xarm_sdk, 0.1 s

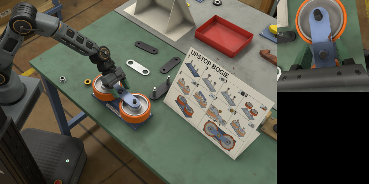R 145 -530 112, -32 -58 -75, -87 50 -1, 58. Base. Camera -725 -828 1229, 61 15 -78, 24 -97 0
arm.set_servo_cartesian([144.8, -530.2, 112.4, -179.5, -41.4, -120.1])
arm.set_gripper_position(521)
base.move(0.0, 0.0, 0.0)

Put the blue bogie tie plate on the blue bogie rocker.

arm.set_servo_cartesian([144.5, -530.1, 111.9, -179.5, -41.3, -120.1])
arm.set_gripper_position(560)
